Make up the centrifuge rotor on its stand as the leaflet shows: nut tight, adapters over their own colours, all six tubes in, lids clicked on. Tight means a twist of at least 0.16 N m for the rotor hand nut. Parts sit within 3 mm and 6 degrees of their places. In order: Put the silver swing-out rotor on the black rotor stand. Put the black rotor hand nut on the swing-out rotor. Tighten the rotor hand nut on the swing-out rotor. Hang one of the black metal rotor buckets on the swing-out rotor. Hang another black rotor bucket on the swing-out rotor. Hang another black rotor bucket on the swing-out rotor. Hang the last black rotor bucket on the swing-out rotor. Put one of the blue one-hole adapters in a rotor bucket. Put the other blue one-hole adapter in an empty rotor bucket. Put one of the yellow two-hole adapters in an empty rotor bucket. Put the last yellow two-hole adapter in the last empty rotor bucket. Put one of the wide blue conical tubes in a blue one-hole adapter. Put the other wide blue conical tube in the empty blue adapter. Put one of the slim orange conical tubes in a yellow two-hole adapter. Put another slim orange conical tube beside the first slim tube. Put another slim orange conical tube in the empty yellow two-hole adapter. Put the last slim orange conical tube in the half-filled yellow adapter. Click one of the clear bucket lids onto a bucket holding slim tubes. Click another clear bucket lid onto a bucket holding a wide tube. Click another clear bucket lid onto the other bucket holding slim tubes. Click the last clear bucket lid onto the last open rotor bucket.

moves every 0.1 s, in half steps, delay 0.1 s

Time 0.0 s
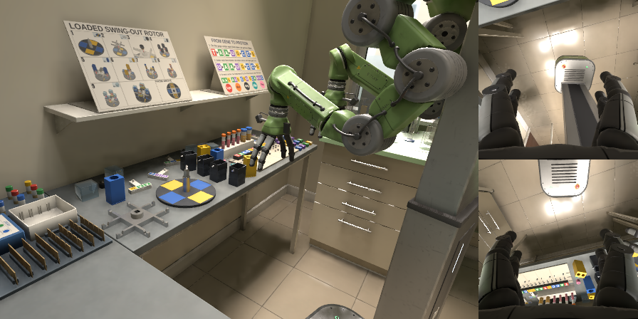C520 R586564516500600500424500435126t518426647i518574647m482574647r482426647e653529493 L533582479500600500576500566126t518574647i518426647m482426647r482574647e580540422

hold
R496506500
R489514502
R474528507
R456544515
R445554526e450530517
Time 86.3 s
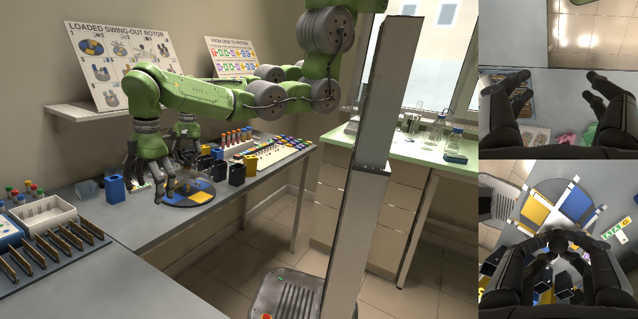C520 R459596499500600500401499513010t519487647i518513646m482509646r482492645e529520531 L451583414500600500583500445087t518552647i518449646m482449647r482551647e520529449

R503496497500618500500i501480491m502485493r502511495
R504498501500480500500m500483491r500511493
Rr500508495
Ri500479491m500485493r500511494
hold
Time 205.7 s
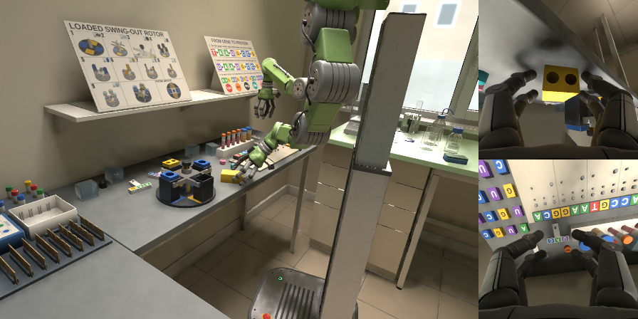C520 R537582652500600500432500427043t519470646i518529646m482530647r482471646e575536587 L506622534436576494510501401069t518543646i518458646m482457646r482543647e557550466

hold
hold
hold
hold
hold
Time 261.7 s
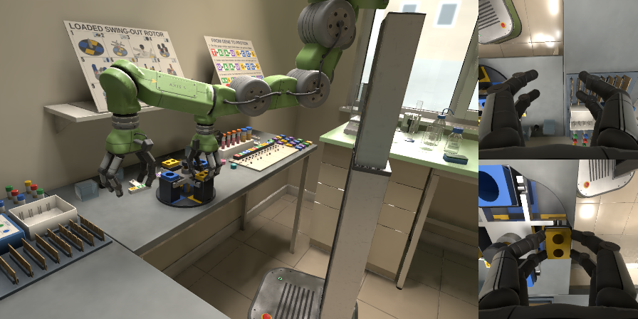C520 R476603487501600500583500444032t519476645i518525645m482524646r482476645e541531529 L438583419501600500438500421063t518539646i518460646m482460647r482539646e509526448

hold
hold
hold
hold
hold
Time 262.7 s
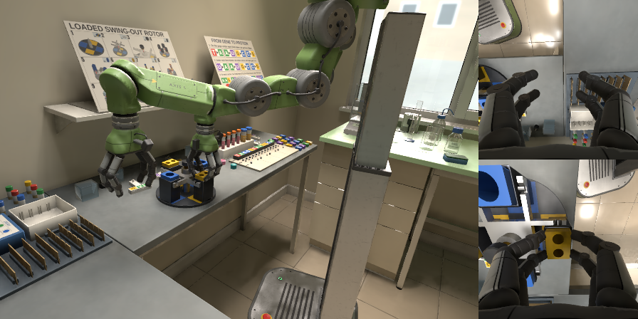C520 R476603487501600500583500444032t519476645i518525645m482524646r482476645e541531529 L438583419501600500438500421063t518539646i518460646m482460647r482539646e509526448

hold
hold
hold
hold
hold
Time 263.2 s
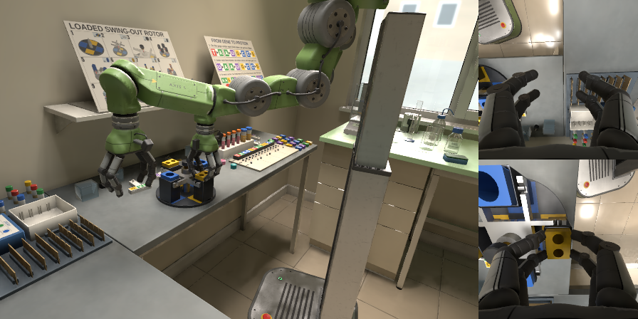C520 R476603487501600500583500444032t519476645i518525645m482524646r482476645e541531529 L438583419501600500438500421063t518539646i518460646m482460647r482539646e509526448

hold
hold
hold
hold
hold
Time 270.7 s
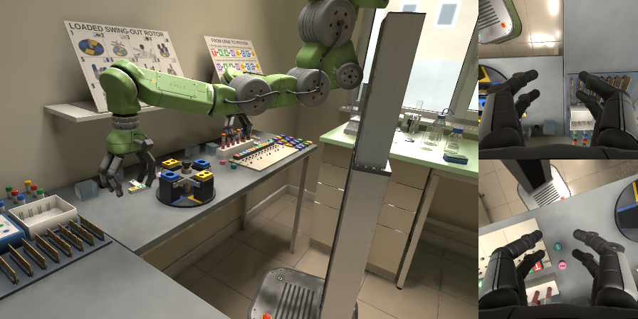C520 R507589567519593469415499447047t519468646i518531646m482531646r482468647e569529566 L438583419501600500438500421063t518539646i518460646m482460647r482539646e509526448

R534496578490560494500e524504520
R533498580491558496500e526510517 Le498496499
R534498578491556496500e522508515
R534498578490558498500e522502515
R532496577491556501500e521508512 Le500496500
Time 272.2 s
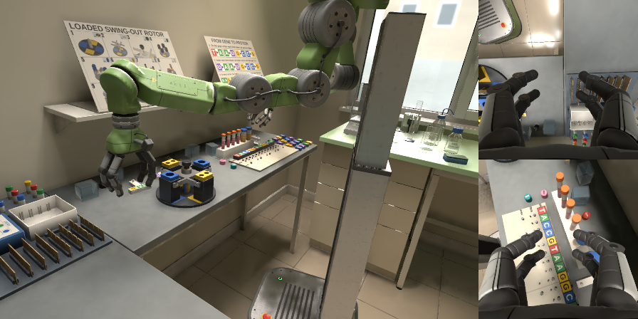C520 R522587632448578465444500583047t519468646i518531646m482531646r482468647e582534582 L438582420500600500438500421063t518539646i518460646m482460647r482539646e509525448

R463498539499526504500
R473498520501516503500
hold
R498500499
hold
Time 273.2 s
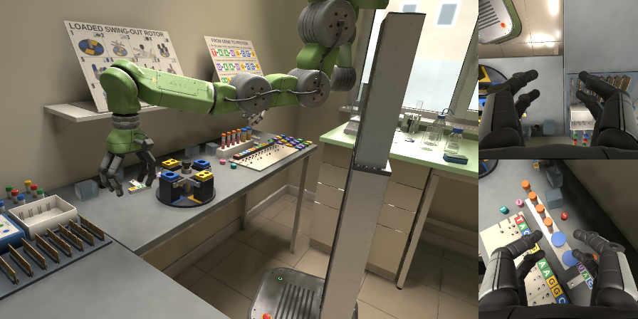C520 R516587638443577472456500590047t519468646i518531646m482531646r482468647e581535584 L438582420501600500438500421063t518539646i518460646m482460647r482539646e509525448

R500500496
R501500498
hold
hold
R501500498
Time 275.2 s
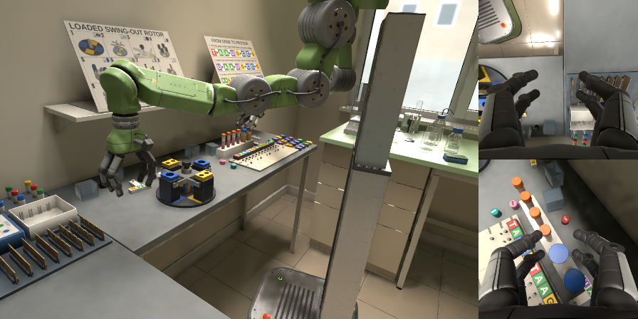C520 R508596634442577472456500590047t519468646i518531646m482531646r482468647e579537583 L438583420501600500438500421063t518539646i518460646m482460647r482539646e509526448

hold
hold
hold
hold
hold
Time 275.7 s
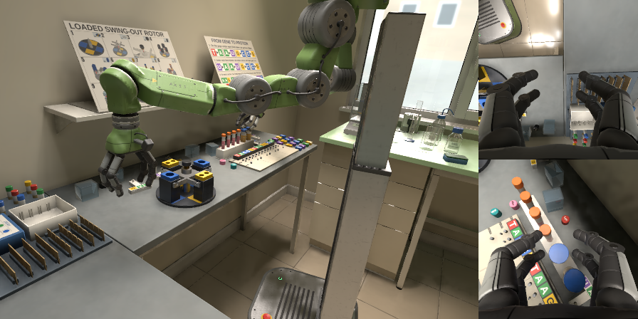C520 R508596634442577472456500590047t519468646i518531646m482531646r482468647e579537583 L438583420500600500438500421063t518539646i518460646m482460647r482539646e509526448

Rt500506500i500494500m500494500r500505500
Rt500510500i500490500m500490500
Rt500505500i500496500m500495500r500505500
Rt500505500i500496500m500495500r500505500
Ri500497500m500497500r500505500
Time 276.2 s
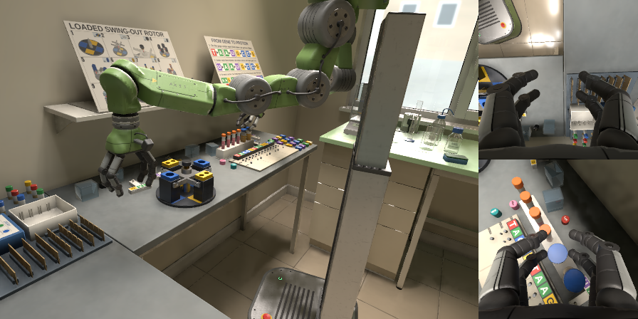C520 R508596634442577472456500590033t519476646i518525646m482524646r482474647e579537583 L438582420500600500438500421063t518539646i518460646m482460647r482539646e509526448

Rt500501500i500499500m500498500r500502500
Rt500504499i500493499m500492498r500507498
Rt500509497i500486496m500484495r500515495
Rt500515494i500479492m500477491r500523491
Rt500510496i500485494m500479492r500521493
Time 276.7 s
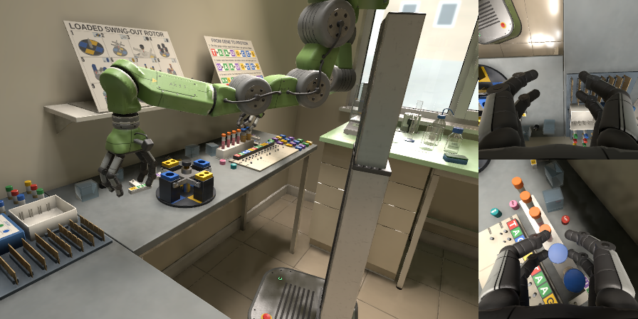C520 R508596634442577472456500590009t519486644i518511643m482522646r482476646e579537583 L438583420501600500438500421063t518539646i518460646m482460647r482539646e509526448

Rt500492503i500511504m500500501r500502501
Rm500500501r500502501
Rr500503501
Rr500504500
R503490499i500502500r500505499
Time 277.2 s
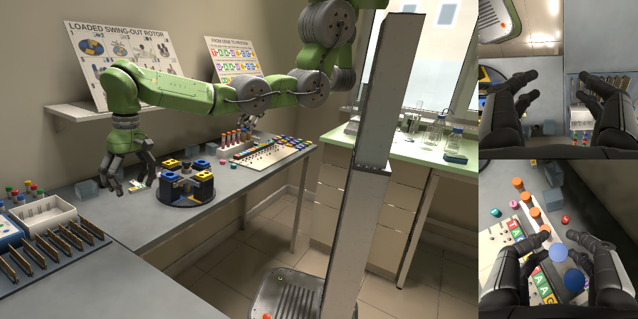C520 R508596634442577472456500590027t519478646i518521647m482524647r482476648e579537583 L438582419500600500438500421063t518539646i518460646m482460647r482539646e509526448

R503478499m500497499
R503464499m500496499
R503456497r500505498
R505450493498498499500m500495498
R506448490498496499500r500506498
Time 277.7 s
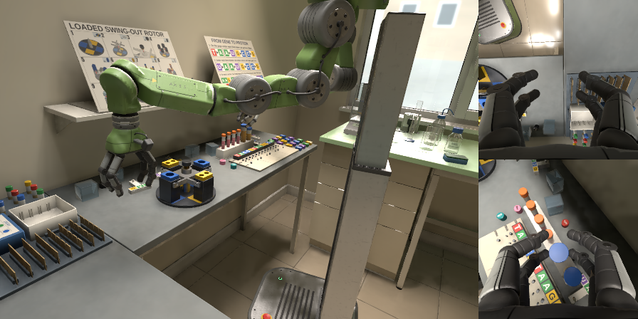C520 R509587633443577472456500590027t519478647i518522646m482524647r482477647e579534582 L438582420501600500438500421063t518539646i518460646m482460647r482539646e509526448

R513446477499490502500m500494498
R521442457499482502500
R515448433500474500500m500493498
R497460413498468499500r500506498
R477470405498466499500
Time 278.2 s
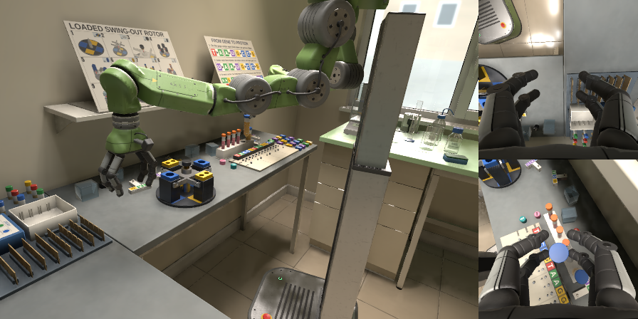C520 R511573619448577462441500581027t519478647i518522646m482524647r482477647e581528576 L438582419500600500438500421063t518539646i518460646m482460647r482539646e509526448

R462476404498466499500m500492498r500507498
R453480406497466501500
R448482409497466501500
R445482410497468501500m500491498
R443482409500472500500r500508498
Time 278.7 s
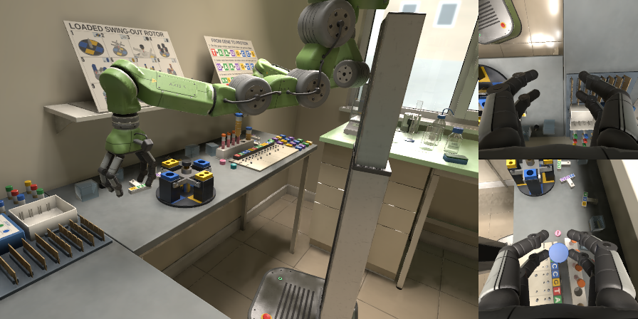C520 R498568594462577448420500559027t519478647i518522646m482523647r482477647e577526573 L438583420501600500438500421063t518539646i518460646m482460647r482539646e509526448

R444482407500478500500
R444482407497484501500m500491498
R446484408497490501500m500490498
R445484410r500509498
R446486408499504502500
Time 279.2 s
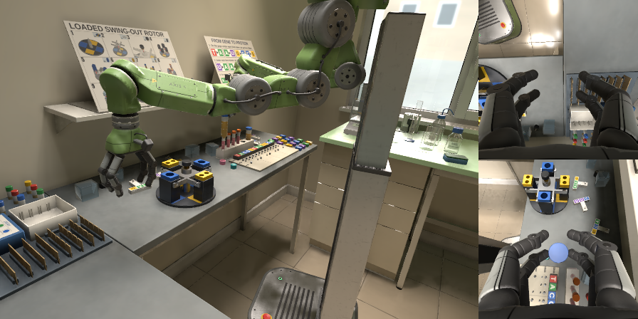C520 R483564569470577444412501548027t519478647i518522646m482523647r482477647e570525570 L438583419500600500438500421063t518539646i518460646m482460647r482539646e509526448

R448486409499512502500
R450486408499518502500m500490497r500510497
R451486406499524502500
R450488403499532502500r500511497
R450490403499538502500m500489497
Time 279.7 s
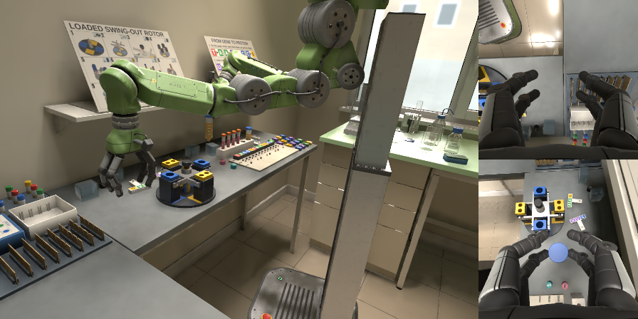C520 R468560544460577451423501564027t519478647i518522646m482523647r482477647e568526563 L438583419501600500438500421063t518539646i518460646m482460647r482539646e509526448

R454490405499540502500
R454492403499540504500r500511497
R455496401499536504500
R459502400499532502500m500489496r500512496
R464506400499526502500
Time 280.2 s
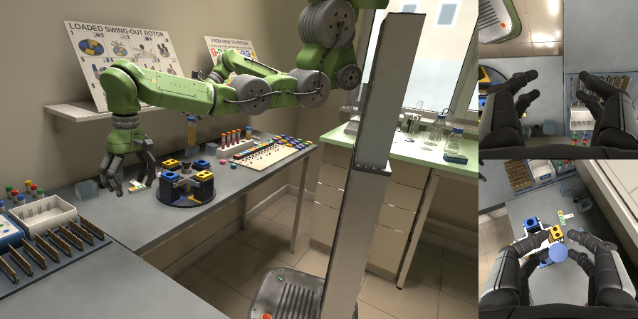C520 R455560518446577467448500585027t519478647i518522646m482523647r482477647e564526555 L438583419500600500438500421063t518539646i518460646m482460647r482539646e509526448

R465510396499522502500m500488496
R470514396499516502500r500513496
R475520398499510502500
R481522407
R486522415499498502500
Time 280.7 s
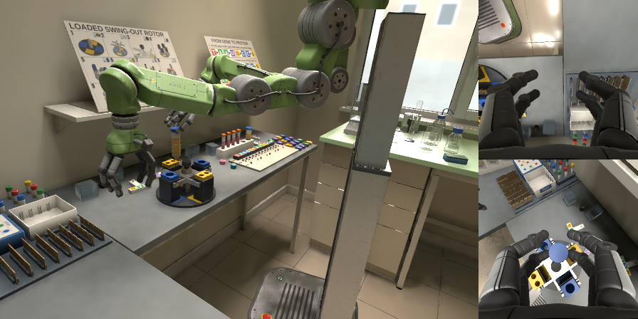C520 R446565492442577474459500591027t519478647i518522646m482523647r482477647e552524542 L438583419500600500438500421063t518539646i518460646m482460647r482539646e509526448

R492518437
R498514461499496502500m500487496
R500506478r500514496
hold
R504500501
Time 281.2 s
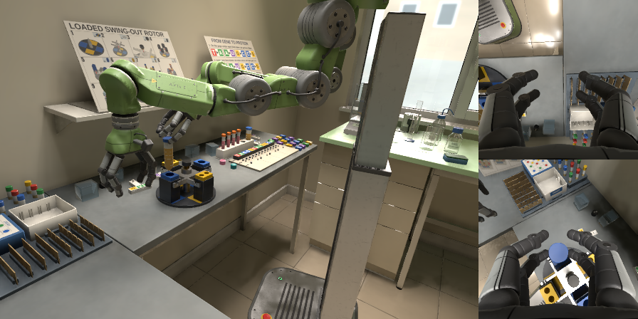C520 R445568481442577472457500590027t519478647i518522646m482523647r482477647e549523537 L438583419500600500438500421063t518539646i518460646m482460647r482539646e509526448

hold
hold
Rm500486495
Rr500515496
hold
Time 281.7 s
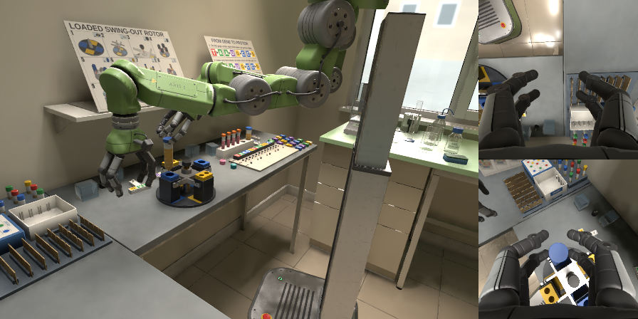C520 R445568481442577472457500590027t519478647i518522646m482522647r482477647e549523537 L438583419501600500438500421063t518539646i518460646m482460647r482539646e509526448

hold
hold
hold
Rm500486495r500516495
R503496503m500485495
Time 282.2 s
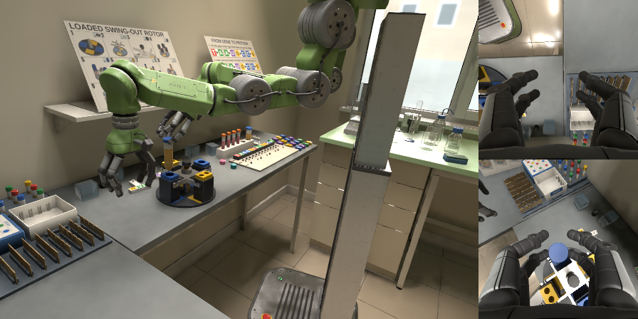C520 R445568481442577472457500590027t519478647i518522646m482523647r482477647e549523537 L438583419501600500438500421063t518539646i518460646m482460647r482539646e509526448

hold
hold
hold
Rr500516494
R504500501
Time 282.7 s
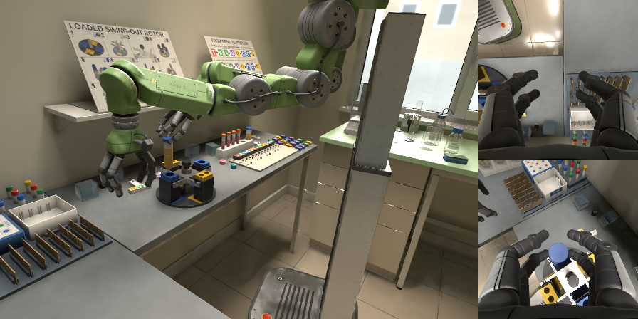C520 R445568482442577472457500590027t519478647i518522646m482523647r482477647e549523537 L438583419501600500438500421063t518539646i518460646m482460647r482539646e509526448

R507510498r500517494
R508522497m500484495
R507530498
R504536500
R504552501
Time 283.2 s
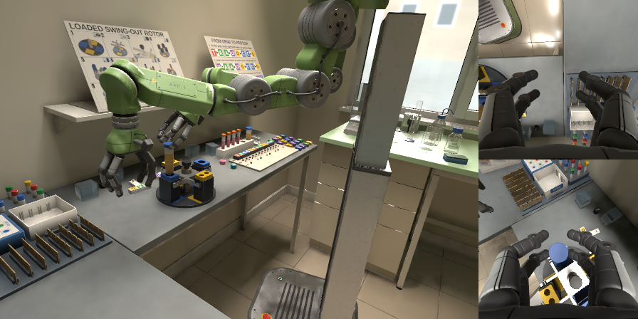C520 R446574481442577472457500590027t519478647i518522646m482523647r482478647e549526537 L438583419500600500438500421063t518539646i518460646m482460647r482539646e509526448

R504562501
R504564501m500483495
R504558501r500517494
R504544501
R503528503
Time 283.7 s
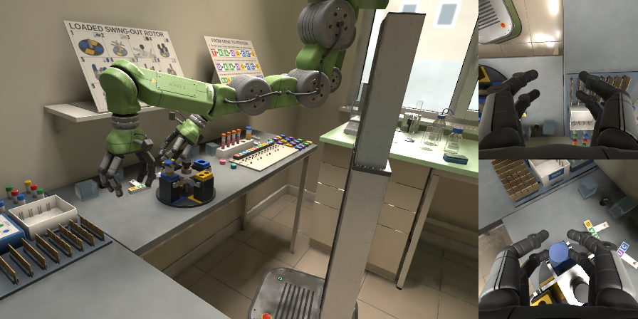C520 R446591481442577472457500590027t519478647i518522646m482523647r482478647e549531536 L438583419501600500438500421063t518539646i518460646m482460647r482539646e509526448

R503512503
R504502501
Rm500482494
hold
Rt500497500i500503500m500485495r500514494
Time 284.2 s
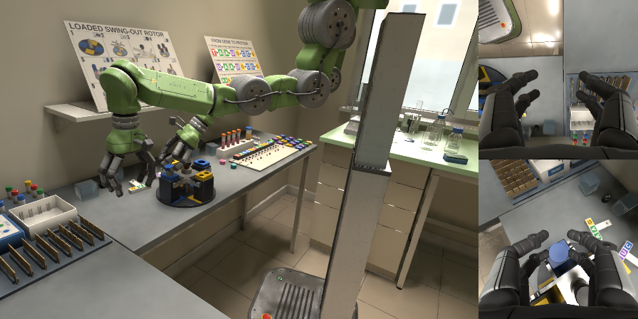C520 R446592481442577472457500590027t519478647i518522646m482523647r482478647e549531536 L438583419500600500438500421063t518539646i518460646m482460647r482539646e509526448

Rt500491500i500509500m500492496r500508495
Rt500490500i500510500m500495496r500505496
Rm500496497r500503497
Rm500498498r500502498
Rm500499499r500500499
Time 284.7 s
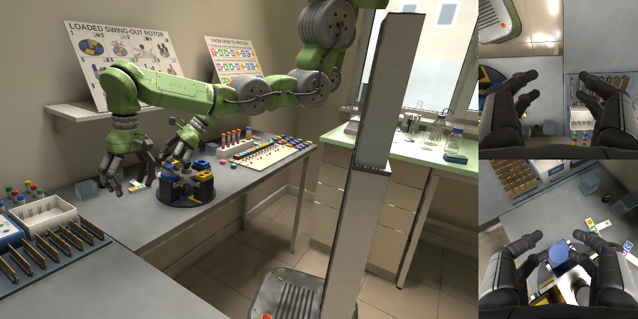C520 R446592481442577472457500590048t519468647i518532646m482524645r482476644e549531536 L438583419501600500438500421063t518539646i518460646m482460647r482539646e509526448

Rm500501499r500499500
Rm500502500r500498501
Rm500503500r500497501
Rm500506502r500494502
R502496501m500506502r500494502
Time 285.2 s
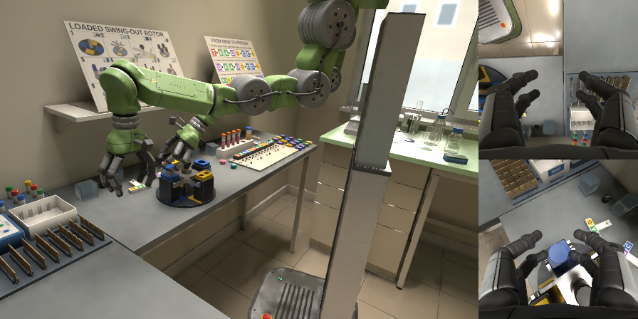C520 R446592481442577472457500590048t519468647i518532646m482527645r482473645e549531536 L438583419501600500438500421063t518539646i518460646m482460647r482539646e509526448

R502484501
R503470503m500503501
R506458511501492498500
R512454524504484495500m500501500
R523464552506472491500
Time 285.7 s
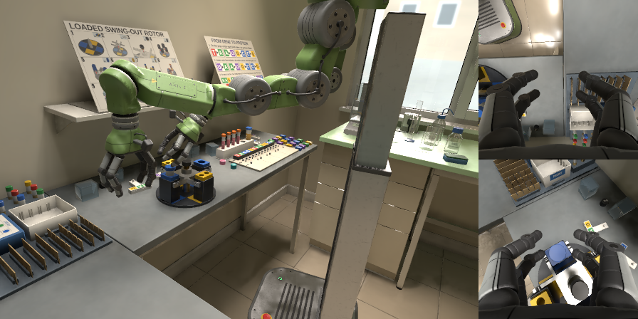C520 R447584483445578470452500588048t519468647i518532646m482532647r482469647e550529539 L438583419501600500438500421063t518539646i518460646m482460647r482539646e509526448

R536482578506462490500
R542494591509454488500
R539500593511452487500
R539504588513450488500
R537504585513450488500
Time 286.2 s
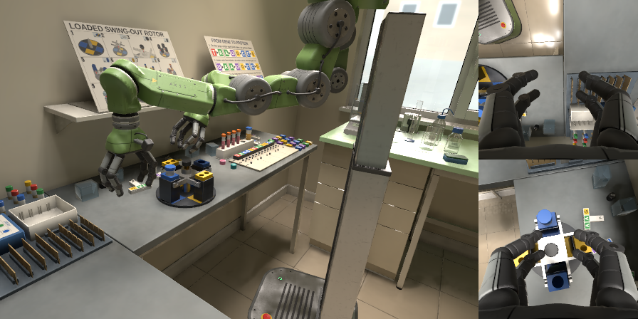C520 R457583505468585459421499561048t519468647i518532646m482532647r482469647e552528550 L438582420501600500438500421063t518539646i518460646m482460647r482539646e509526448

R538502584514450491500
R536502583516448491500
R539504582518446492500
R538502584517446494500
R540504584519444497500
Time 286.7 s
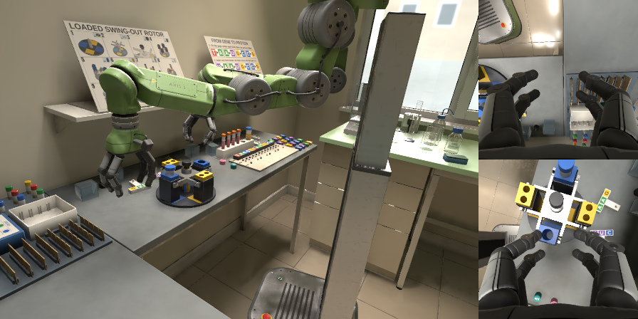C520 R467584527493592463402499517048t519468647i518532646m482532647r482469647e549524557 L438583419501600500438500421063t518539646i518460646m482460647r482539646e509526448

R540504584520444497500
R542504585522444500500
R543502588521442502500
R544504590520442504500
R546504595519440505500
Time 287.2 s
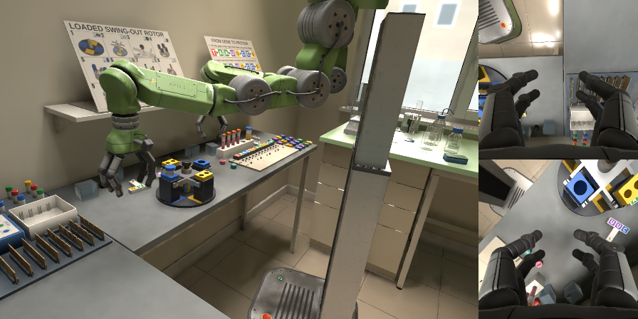C520 R478585550506598480406499465048t519468647i518532646m482532647r482469647e552524561 L438583419501600500438500421063t518539646i518460646m482460647r482539646e509526448

R549504599519442507500e537528515 Le498498499
R549504599518444509500
R549506601515448510500
R549506599513452510500
R551506599510462508500
